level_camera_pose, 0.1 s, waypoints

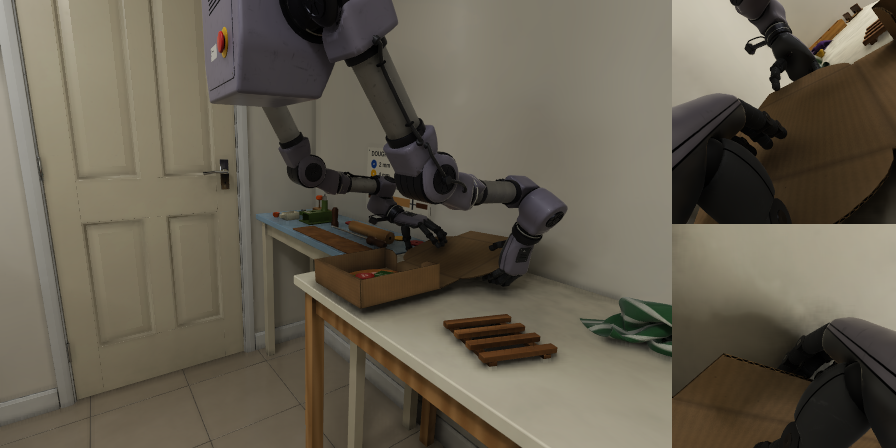R 434 307 947, -27 37 89, 12 93 -35, 60, tips 15 9 124, 24 84 125, 5 85 126, -14 84 122, -36 86 110. L 287 326 1134, 41 88 -25, -61 47 64, 96, tips 15 8 123, 26 -106 124, 5 -106 125, -16 -106 122, -40 -102 103. Base. Camera 370, 0 22 98, 100 -2 0
R608577487473537589512593465060t500500500i500500500m500500500r500500500l500500500 L572582534541588475439547564096t500500500i500500500m500500500r500500500l500500500 B500500500

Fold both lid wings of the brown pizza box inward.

R608577487472537589511593465059l500500499 L572582533541588475439547564096t500500501i500502501m500502500r500502500l500502501
